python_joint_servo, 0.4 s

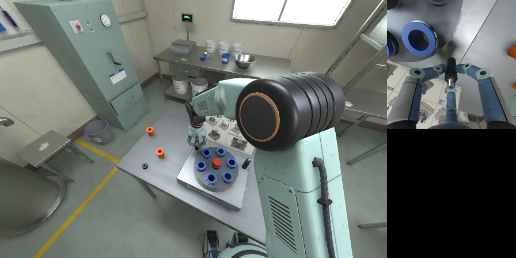R joints -26 29 94 -7 49 -34, 460 227 128, 1 -2 -100, 43 90 -2, 20, tips 0 -19 146, 15 9 146, -16 9 146. Torso joints 260. Base. Camera 52 216 706, 66 5 -75, 7 -100 0
arm.servo_j([-0.457, 0.511, 1.646, -0.119, 0.855, -0.590])
arm.gripper.move(0.020)
arm.move_thumb(0.000, -0.019, 0.146)
arm.move_index(0.015, 0.009, 0.146)
arm.move_middle(-0.016, 0.009, 0.146)
torso.move(0.260)
base.move(0.000, 0.000, 0.000)

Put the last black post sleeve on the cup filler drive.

arm.servo_j([-0.466, 0.466, 1.637, -0.115, 0.908, -0.589])
arm.gripper.move(0.081)
arm.move_thumb(0.000, -0.051, 0.146)
arm.move_index(0.044, 0.026, 0.146)
arm.move_middle(-0.044, 0.026, 0.146)
